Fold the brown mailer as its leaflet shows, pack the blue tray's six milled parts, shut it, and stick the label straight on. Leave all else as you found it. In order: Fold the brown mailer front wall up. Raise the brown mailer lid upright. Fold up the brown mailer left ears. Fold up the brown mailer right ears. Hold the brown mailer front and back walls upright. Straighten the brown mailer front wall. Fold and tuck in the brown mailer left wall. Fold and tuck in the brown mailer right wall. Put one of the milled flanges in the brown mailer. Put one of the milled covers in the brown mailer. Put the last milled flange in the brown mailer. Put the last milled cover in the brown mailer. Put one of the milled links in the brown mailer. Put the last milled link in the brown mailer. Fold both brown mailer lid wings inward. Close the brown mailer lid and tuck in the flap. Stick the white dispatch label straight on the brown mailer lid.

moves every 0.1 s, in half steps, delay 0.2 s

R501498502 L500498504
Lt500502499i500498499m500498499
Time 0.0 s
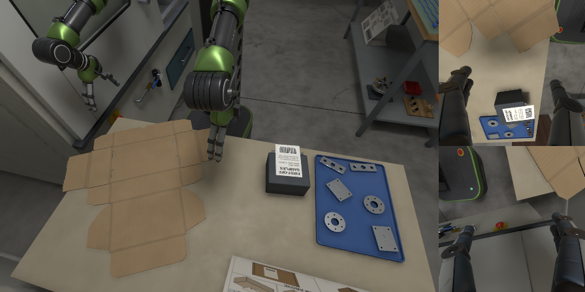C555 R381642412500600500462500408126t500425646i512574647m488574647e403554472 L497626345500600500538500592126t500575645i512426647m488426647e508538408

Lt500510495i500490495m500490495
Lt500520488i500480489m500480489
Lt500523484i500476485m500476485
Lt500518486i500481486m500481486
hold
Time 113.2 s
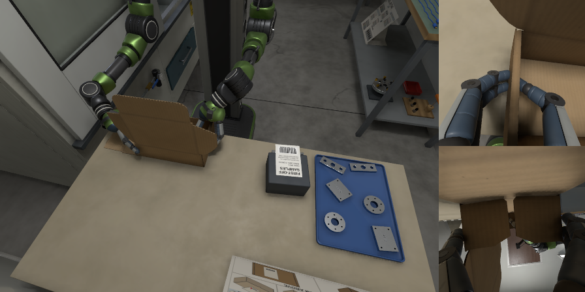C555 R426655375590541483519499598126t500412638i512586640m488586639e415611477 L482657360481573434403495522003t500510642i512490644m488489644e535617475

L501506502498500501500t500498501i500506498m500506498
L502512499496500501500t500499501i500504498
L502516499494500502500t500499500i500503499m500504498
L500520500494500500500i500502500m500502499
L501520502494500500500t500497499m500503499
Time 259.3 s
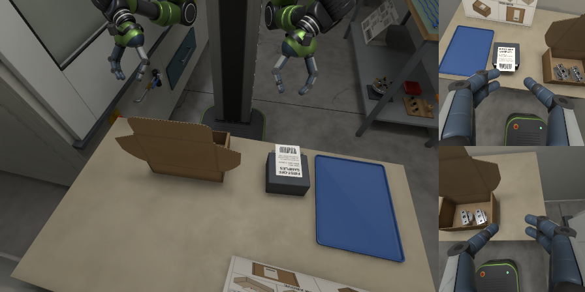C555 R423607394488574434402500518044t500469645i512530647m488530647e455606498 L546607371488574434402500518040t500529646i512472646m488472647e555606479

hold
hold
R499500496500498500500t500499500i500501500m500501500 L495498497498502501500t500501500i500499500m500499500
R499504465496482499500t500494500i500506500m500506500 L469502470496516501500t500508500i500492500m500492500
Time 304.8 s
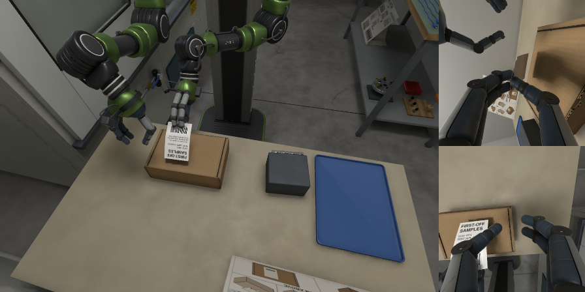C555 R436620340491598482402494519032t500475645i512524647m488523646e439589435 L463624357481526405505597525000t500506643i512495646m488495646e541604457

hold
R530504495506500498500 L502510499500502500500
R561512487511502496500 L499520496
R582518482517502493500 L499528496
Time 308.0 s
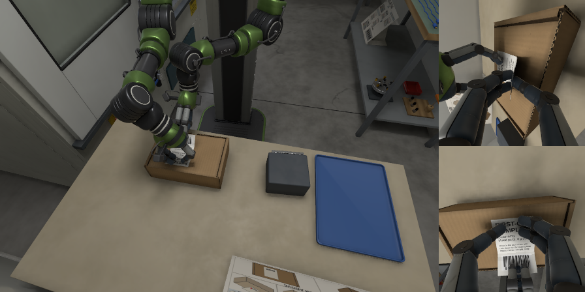C555 R460644338498600498402499520019t500482642i512518644m488517644e447585428 L463641360483561423513579560000t500507644i512494646m488494646e535601449

Rt500497502i500503502m500504502 Lt500504500i500496500m500496500
Rt500496502i500504502 Lt500508500i500493500m500493500
Rm500505502 Lt500509501
Rt500495503i500505502 Lt500508501
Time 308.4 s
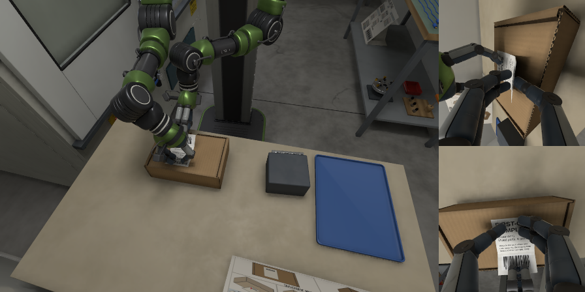C555 R460644338498600498402499520019t500482643i512518644m488517645e447585428 L463641360483561423513579560003t500511644i512491646m488491646e535601449

Rm500506502 Lt500506501
L501500502t500504501i500499500m500499500
L504502511496500501500t500502501
Rt500494502 L505504523494500500500t500500501
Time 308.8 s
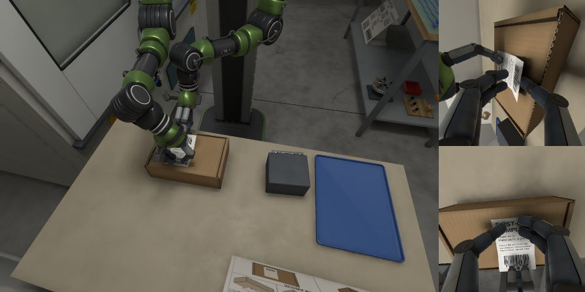C555 R460644338498600498402499520019t500482643i512518645m488518645e447585428 L463641360483561423512579560018t500521645i512486646m488486646e535601449

L507504534492500501500
Ri500505502 L510502543494500500500t500499500
L510502551496500501500
L510500556496500501500t500501499
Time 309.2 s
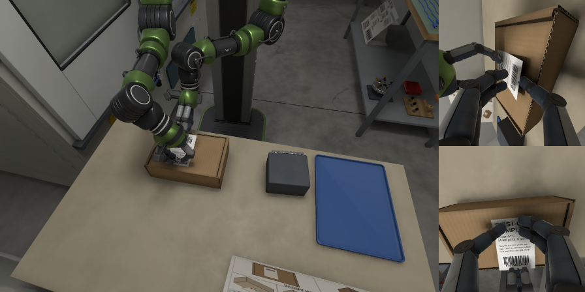C555 R460644338498600498402499520020t500481643i512519645m488519645e447585429 L464641362483557420512582556015t500518647i512486646m488486646e538603452

L510500556494500502500
L509502554492500501500
L506500532t500499499
Lt500498500
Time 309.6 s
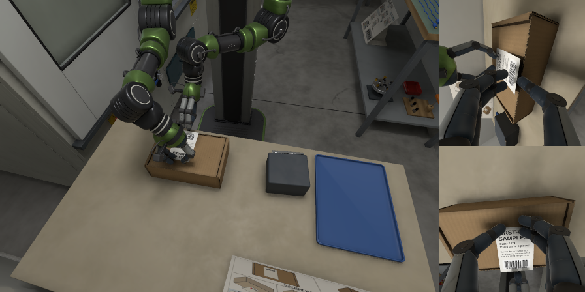C555 R460644338498600498402499520021t500481643i512519645m488519645e447584428 L466641372483554418511584553016t500519646i512486646m488486646e543605459

Lt500498500
hold
hold
hold
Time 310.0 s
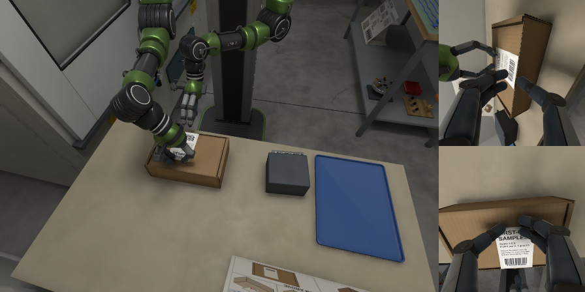C555 R460644338498600498402499520021t500481643i512519645m488519645e447584428 L467641374483553417511585552014t500517645i512486646m488486646e545605460

hold
hold
L497502499
hold
L499502498
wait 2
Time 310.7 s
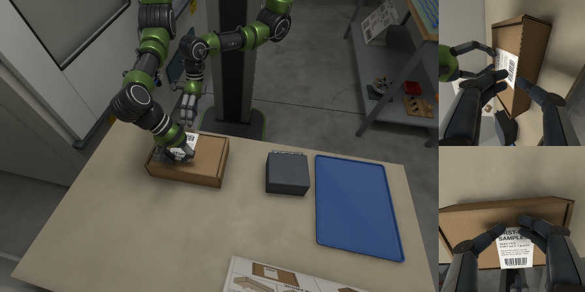C555 R460644338498600498402499520021t500481643i512519645m488519645e446584428 L466642374483553417511585552014t500516645i512486646m488486646e544605460

R498510507 L518504498502502499500t500507500i500492500m500492500
R497498509503502501500 L541506495506502500500
R499490515 L565508485508502499500
R502484520500502500500t500496502 L578506475508500499500
R505482523 L579510470506500498500
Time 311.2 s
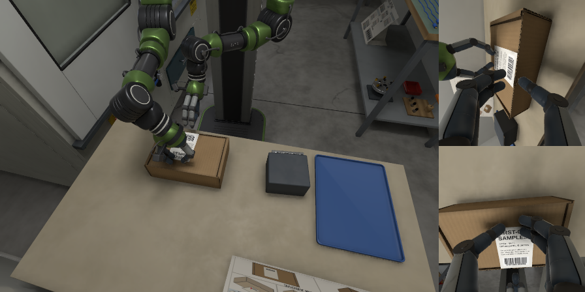C555 R460644338498600499402498520024t500480644i512520646m488520646e447585428 L469642373482554418511584553024t500521645i512480646m488480646e546605461

R506484525t500498500i500501500m500501500 L569512467506500498500
R504496526t500499500i500501500m500501500 L544518475
R504508524 L521522481
R501522516 L506528492
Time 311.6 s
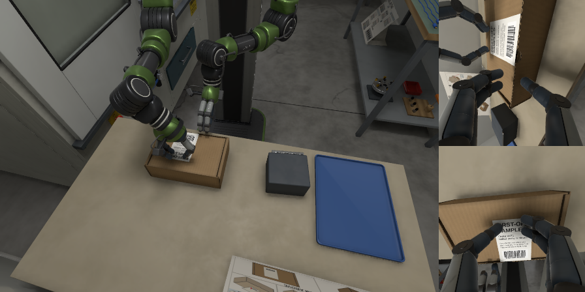C555 R460641341498600499402498521030t500476645i512523647m488523646e447588432 L482644368482558421512581557029t500523645i512478646m488478646e551606463

R499530509 L501530497
R497524505 L499520503
R497518503
R497518497t500499501 L500504500
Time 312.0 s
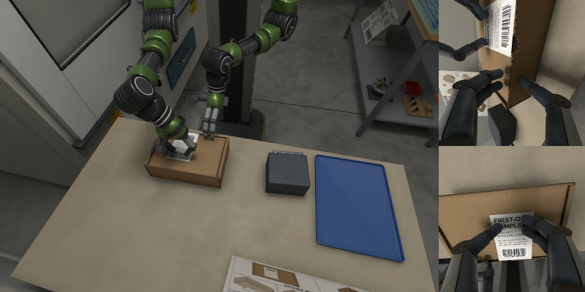C555 R461644344498600498402499521031t500476645i512524646m488524647e447590435 L485650365482559421512581558029t500523645i512478646m488478646e551606462

R497518490 L499502498
R495516485
R496516480501498502500
R496516480i500501501
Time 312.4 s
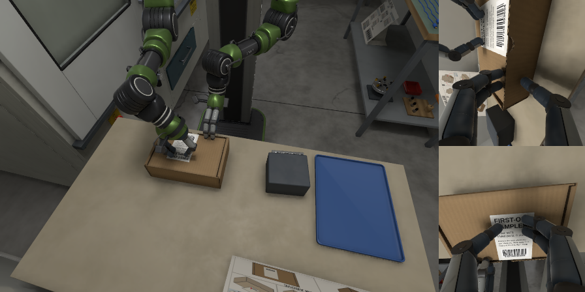C555 R461644344499600498402499520030t500476645i512524646m488524646e447588433 L485650365482559421512581557029t500523645i512478646m488478646e551606462

R496518482t500497502m500501501
R496518489t500496502
Rt500495502i500501501
R497518497t500494502
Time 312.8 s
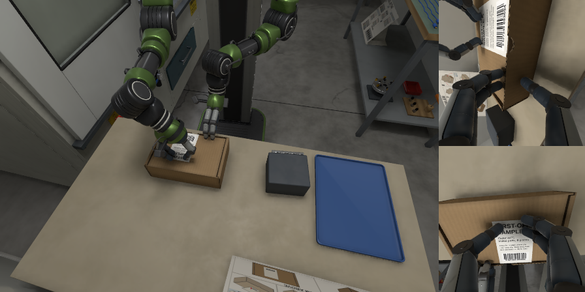C555 R461644341499600498402499519029t500478644i512524646m488523646e447587431 L485650365482559421512581557029t500523645i512478646m488478646e551606462

hold
Rt500493503m500502501
R497516499i500502501 Lt500505500i500495500m500495500
R498512501t500493503 L500496500t500513500i500487500m500487500
R498508501t500492503m500502501 L498490501t500515500i500485500m500485500
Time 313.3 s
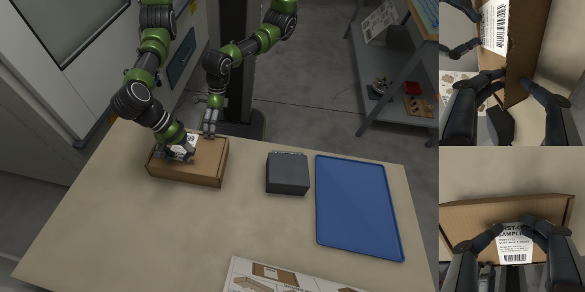C555 R460644340499600498402499519029t500477645i512523647m488523646e446586430 L485650365482559421512581557029t500524645i512477646m488477646e551606462

R499502503501502502500t500492502 L497486503502500499500
R499498503501504502500t500492502m500502500 L495484504t500505500
R499492498i500500499m500500499 L490486508504498499500
R497488490t500494501i500499499 L480490511504500499500
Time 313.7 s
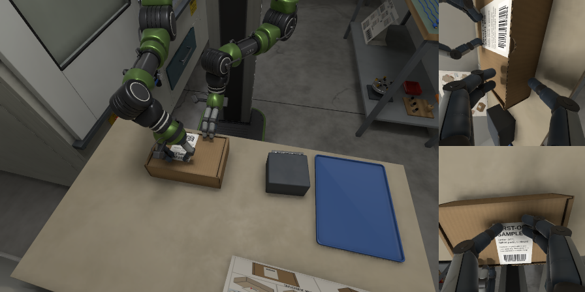C555 R460643340499600498402499519032t500476646i512525647m488525647e446586430 L485649365483559421513581558056t500538646i512464646m488464646e551606462

R496486482t500497500m500499500 L471496516506500498500
R494486475t500504499 L464502518506500500500
R493488471498498501500t500506498 L459502517506500500500
R492492469494494502500 L457502516506500500500
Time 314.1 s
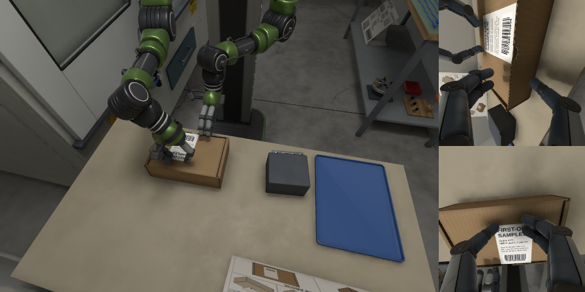C555 R460642338498600499402499521038t500469647i512524646m488525647e446585429 L482647367483561423513579560060t500539646i512462646m488462646e549606461

R494498468485486501500 L460502513508500498500
R493504466477478501500 L461500510508500498500
R491508467470472499500 L463500510508500498500
R490512468470470499500 L465500507506500500500
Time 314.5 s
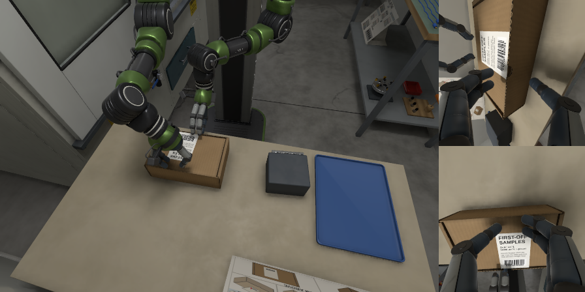C555 R458641332498600495401499517033t500474645i512524646m488524647e446581424 L474648369484564425513576563060t500539646i512462646m488462646e545605458

R493516477477478499500 L473502507506500500500
R498520486485486501500 L482502504
R501522496 L490506503504500499500
R501522502 L495506504
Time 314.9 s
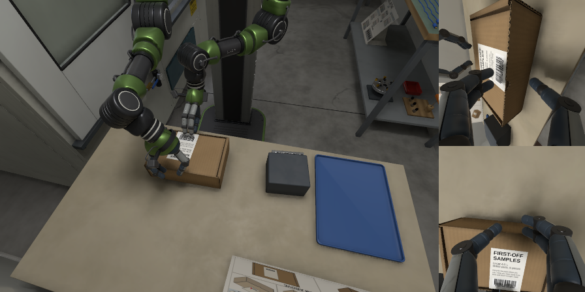C555 R456644325500597478400500500033t500475645i512524646m488524647e444581424 L467648371485568428514573567060t500539646i512462646m488462646e540604454

R502520506 L497506503
R502516508 L499508503
R502510508 L499508503
R502506508 L501506502
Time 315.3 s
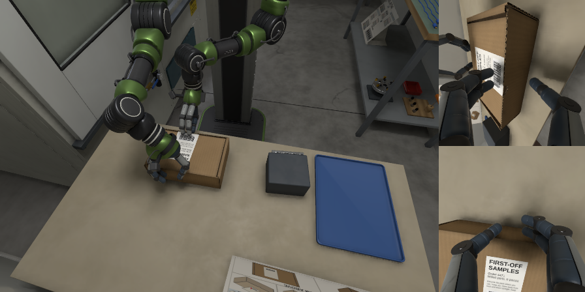C555 R456648325501597476400500498033t500475645i512524646m488524647e444580424 L466650371485569429514572568060t500539646i512462646m488462646e539603454

R502502508 L501504502
R502500508 L501506502
L500512500
L501516496
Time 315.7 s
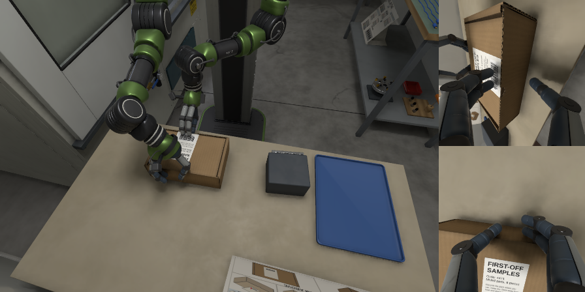C555 R457649326501597476400500498032t500475645i512524646m488524647e444581425 L466651371485569429514572568060t500539646i512462646m488462646e539603454

L499512492
L499508490502500499500
L499506485i500501501m500501501
L499506484i500502501m500502501
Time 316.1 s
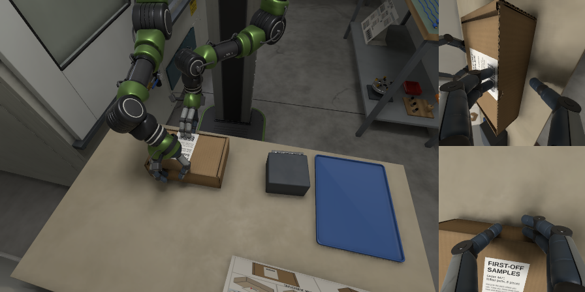C555 R457649326501597476400500498032t500475645i512524646m488524647e444581425 L466653370485569429514573567061t500539646i512461646m488461646e538603453

L499506484
L499506485
Li500504501m500504501
hold
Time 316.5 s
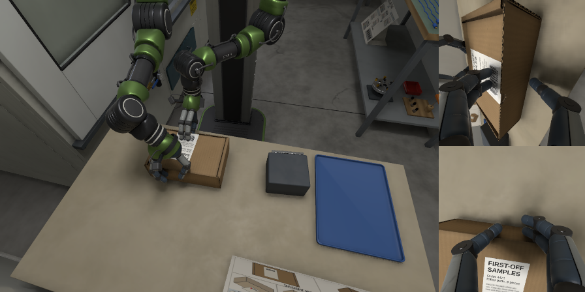C555 R457649326501597476400500498032t500475645i512524646m488524647e444581425 L465653368485569429514573567062t500539646i512460646m488460646e537603452

Li500504500m500504500
Rt500499501 Li500504500m500504500
hold
Rt500495500i500504500m500504499
R501494502t500485500i500513500m500512500 L503504501m500504500
R500490500t500474499i500519500m500519500 L503498501
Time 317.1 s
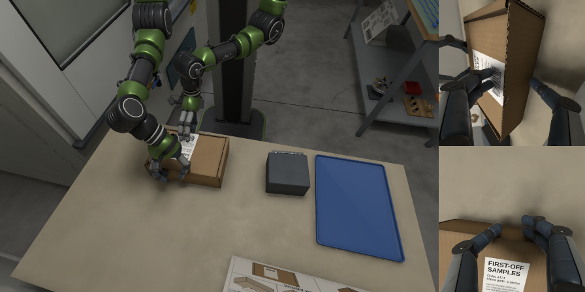C555 R457649326501597476400500498032t500475646i512524646m488524647e444581425 L465653367485568429514573567061t500539646i512461646m488461647e537602451

R502484499t500474498 L503492503i500504500
R502482499t500479498 L506488504
R503478501 L510486505
R501474502 L514484506i500501500m500501500
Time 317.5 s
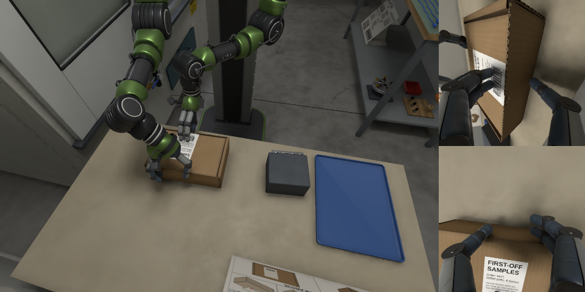C555 R456647326501597476400500498074t500451645i512542647m488542647e444581425 L465652367485569429514572568059t500539646i512463647m488463647e537602451

R501470504t500503500 L519486506500502500500i500498500m500498500
R501470504t500509501 L523486507
R502472508502502499500t500510501 L527488506
R504474513506506500500t500507501 L531490505i500498500
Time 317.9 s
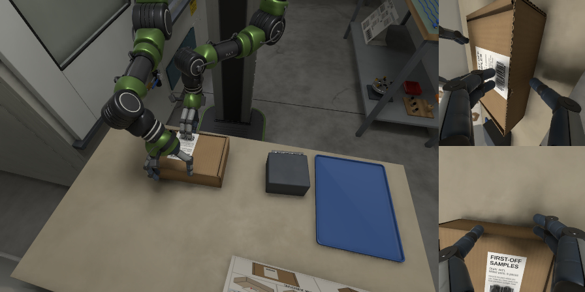C555 R456643326501597476400500498081t500445644i512543646m488544647e444582425 L468650368485569430515572568058t500539646i512464647m488464647e539603453

R505482523515514499500t500504501 L537494503i500499500m500499500
R507490535523524499500 L543498503
R507498542527528500500 L547500502
R508500544527530500500 L547500502
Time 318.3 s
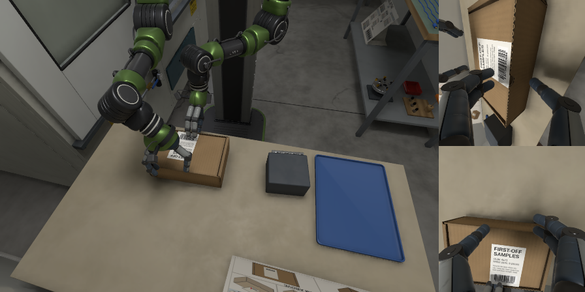C555 R457639328500598480400500502073t500454645i512543646m488544647e445583426 L472648368484570430515572568059t500539646i512462647m488463647e542604454

R507500542521522500500 L540502502
R507502542515514499500 L532504500
R507506540 L523506501
R505506536 L519506500
